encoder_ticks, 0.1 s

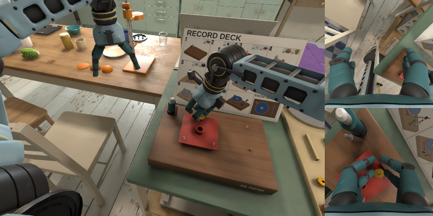R joints 100 0 -101 67 -77 72 -90, 516 97 83, 9 19 -98, 91 -42 0, 9, tips 19 -14 130, 19 11 129, -19 18 131, -19 -18 131. L joints 126 65 -108 90 -76 105 -20, 468 380 214, -1 1 -100, 71 -70 -1, 112, tips 19 66 131, 19 -66 131, -19 -66 131, -19 66 131. Torso joints 651. Base. Camera 126 38 492, 62 31 -72, 45 -89 0
3187,2049,904,2808,1174,2873,1027,9,19,-14,130,19,11,129,-19,18,131,-19,-18,131,3479,2789,817,3075,1189,3240,1818,112,19,66,131,19,-66,131,-19,-66,131,-19,66,131,651,0,0,2048

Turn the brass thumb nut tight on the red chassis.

3238,2029,845,2827,1168,2856,1419,0,19,-5,126,19,-1,123,-19,-1,123,-19,2,122,3480,2789,818,3074,1189,3241,1818,112,19,66,131,19,-66,131,-19,-66,131,-19,66,131,650,0,0,2048
